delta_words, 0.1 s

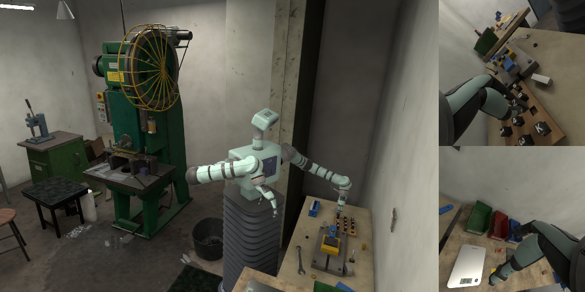R 211 709 1041, 0 100 0, 55 -1 -84, 81, tips 13 -10 103, 18 89 104, 3 90 105. L 818 1121 1612, 1 100 0, 35 -1 93, 4, tips 13 -26 104, 13 -50 105, 6 -37 56. Base. Camera 2083, 0 37 93, 100 0 0

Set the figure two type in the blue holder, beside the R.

R tipaway 0 L left 9 up 8 away 23 ccw 9 close 4t501489497i502511496m500500499 B500500500
